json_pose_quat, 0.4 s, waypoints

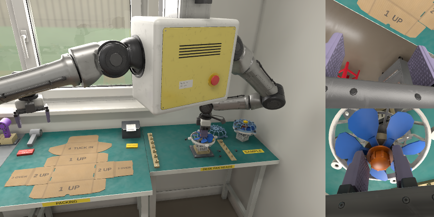R 228 -341 889, 0 0 -100, -84 54 0, 36. L 360 480 1099, 0 0 -100, 0 -100 0, 94. Base. Camera -605 426 1540, 79 -46 -41, -49 -87 3
{"right": {"position": [0.228, -0.341, 0.889], "rotation": [0.001, 0.478, -0.878, -0.001], "gripper": 0.036}, "left": {"position": [0.360, 0.480, 1.099], "rotation": [0.000, -1.000, 0.000, 0.000], "gripper": 0.094}, "base": [0.000, 0.000, 0.000]}

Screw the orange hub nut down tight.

{"right": {"position": [0.228, -0.342, 0.889], "rotation": [0.001, 0.656, -0.755, -0.001]}, "left": {"position": [0.360, 0.479, 1.099]}}
